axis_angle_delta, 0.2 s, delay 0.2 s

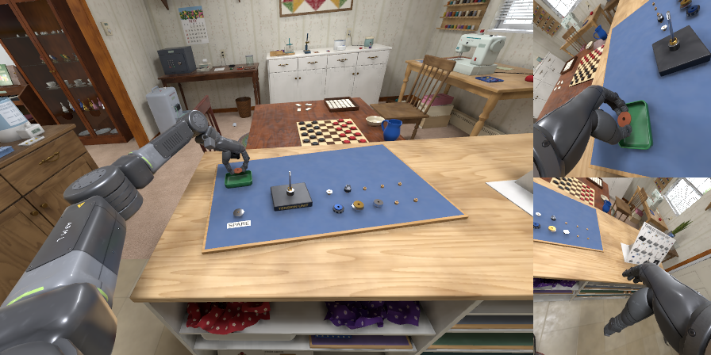R 428 -264 300, 0 0 -100, 100 0 0, 96, tips 15 -12 123, 21 106 124, 4 106 125, -13 107 122, -28 104 102. L 629 501 66, 0 0 -100, -86 51 0, 25, tips 15 -27 124, 24 -66 125, 7 -68 126, -10 -43 56, -22 -42 51. Base. Head 31 29. Camera 160 54 492, 66 46 -60, 52 -85 -8

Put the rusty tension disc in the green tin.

right position: 0.0 0.0 0.0
left position: -0.5 0.0 -0.8; rotation: 0.76 0.62 0.20 0.4; gripper: 1.0; thumb: 0.0 -1.0 -0.2; index: -0.1 0.3 -0.1; middle: 0.0 0.7 -0.2; ring: 0.0 0.1 0.0; little: 0.1 0.1 0.1
base: 0.0 0.0 0.0
